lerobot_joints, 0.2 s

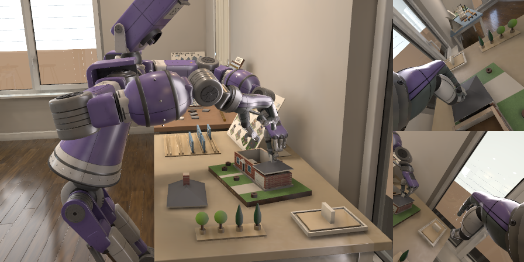R joints 117 110 -85 118 110 -39 -19, 419 -409 316, 40 15 -91, 85 31 42, 24, tips 15 20 124, 15 74 125, 6 43 74, -10 40 66. L joints 112 17 -107 74 115 -39 -33, 551 -61 123, 1 -2 -100, -23 97 -2, 6, tips 16 -31 124, 16 -59 126, 7 -45 63, -10 -43 55. Torso joints 464. Base. Camera 150 -1354 592, 10 96 -27, 99 -11 -2
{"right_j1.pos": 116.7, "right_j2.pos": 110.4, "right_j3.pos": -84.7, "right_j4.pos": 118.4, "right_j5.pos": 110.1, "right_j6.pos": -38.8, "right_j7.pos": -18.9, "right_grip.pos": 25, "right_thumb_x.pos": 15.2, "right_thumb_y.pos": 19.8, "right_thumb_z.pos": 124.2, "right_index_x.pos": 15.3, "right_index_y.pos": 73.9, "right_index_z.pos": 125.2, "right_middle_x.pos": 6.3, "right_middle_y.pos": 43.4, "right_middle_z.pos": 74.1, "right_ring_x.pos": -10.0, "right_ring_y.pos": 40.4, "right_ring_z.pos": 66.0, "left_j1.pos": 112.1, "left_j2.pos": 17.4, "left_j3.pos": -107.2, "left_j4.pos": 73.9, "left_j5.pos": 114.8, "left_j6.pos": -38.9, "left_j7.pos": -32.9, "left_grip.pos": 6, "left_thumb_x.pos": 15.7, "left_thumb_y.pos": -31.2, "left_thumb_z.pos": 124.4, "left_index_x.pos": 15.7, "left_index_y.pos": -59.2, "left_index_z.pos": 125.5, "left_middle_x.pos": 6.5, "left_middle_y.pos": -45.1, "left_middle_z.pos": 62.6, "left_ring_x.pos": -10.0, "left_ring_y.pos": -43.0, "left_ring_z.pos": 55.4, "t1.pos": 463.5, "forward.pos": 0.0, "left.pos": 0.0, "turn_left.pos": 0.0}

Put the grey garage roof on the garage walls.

{"right_j1.pos": 116.6, "right_j2.pos": 110.4, "right_j3.pos": -84.7, "right_j4.pos": 118.4, "right_j5.pos": 110.1, "right_j6.pos": -38.8, "right_j7.pos": -18.9, "right_grip.pos": 25, "right_thumb_x.pos": 15.2, "right_thumb_y.pos": 19.9, "right_thumb_z.pos": 124.2, "right_index_x.pos": 15.3, "right_index_y.pos": 74.1, "right_index_z.pos": 125.2, "right_middle_x.pos": 6.2, "right_middle_y.pos": 43.3, "right_middle_z.pos": 73.4, "right_ring_x.pos": -9.9, "right_ring_y.pos": 40.2, "right_ring_z.pos": 65.3, "left_j1.pos": 112.0, "left_j2.pos": 17.4, "left_j3.pos": -107.2, "left_j4.pos": 73.9, "left_j5.pos": 114.8, "left_j6.pos": -38.9, "left_j7.pos": -32.9, "left_grip.pos": 0, "left_thumb_x.pos": 17.1, "left_thumb_y.pos": -43.4, "left_thumb_z.pos": 121.2, "left_index_x.pos": 17.6, "left_index_y.pos": -46.8, "left_index_z.pos": 121.5, "left_middle_x.pos": 6.5, "left_middle_y.pos": -45.1, "left_middle_z.pos": 62.5, "left_ring_x.pos": -9.9, "left_ring_y.pos": -42.2, "left_ring_z.pos": 55.9, "t1.pos": 463.5, "forward.pos": 0.0, "left.pos": 0.1, "turn_left.pos": 0.0}
